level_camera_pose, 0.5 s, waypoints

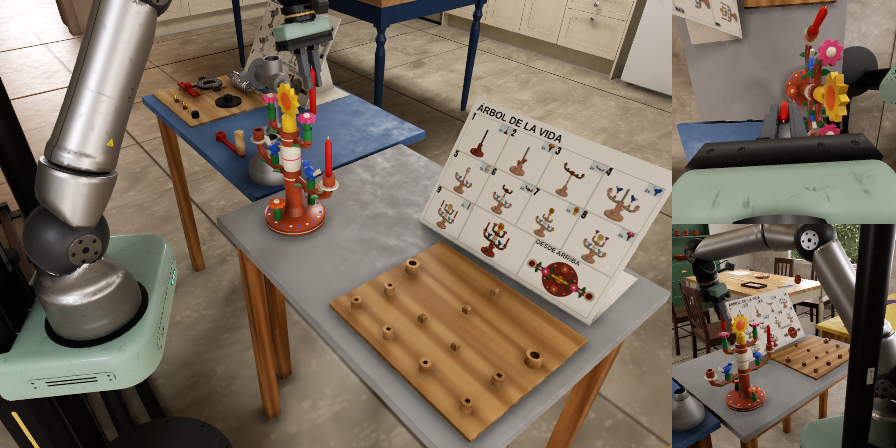R -52 404 1027, 17 96 -21, -77 0 -63, 13. Base. Camera 1514, 0 60 80, 100 1 0
R487601507517596479423500437013 B500500500

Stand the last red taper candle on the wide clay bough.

R460606517517596479423499437010
